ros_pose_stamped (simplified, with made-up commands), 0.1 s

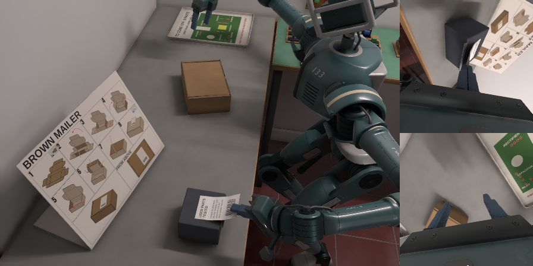R 473 -395 164, 21 0 -98, -63 -76 -14, 76. L 414 481 110, 65 -58 -49, 53 -12 84, 0. Base. Camera 539 1081 946, -3 -73 -69, -100 4 1
right_pose: {position: {x: 0.4734, y: -0.3954, z: 0.1643}, orientation: {x: -0.933, y: 0.344, z: -0.096, w: 0.038}}
right_gripper: {position: 0.0762}
left_pose: {position: {x: 0.4135, y: 0.4812, z: 0.1098}, orientation: {x: 0.736, y: 0.452, z: 0.142, w: 0.483}}
left_gripper: {position: 0.0001}
base: {forward: 0.0000, left: 0.0000, turn_left: 0.000}

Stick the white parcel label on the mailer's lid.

right_pose: {position: {x: 0.4728, y: -0.3955, z: 0.1646}, orientation: {x: -0.933, y: 0.344, z: -0.097, w: 0.038}}
left_pose: {position: {x: 0.3901, y: 0.4803, z: 0.1440}, orientation: {x: 0.735, y: 0.454, z: 0.143, w: 0.483}}
left_gripper: {position: 0.0000}
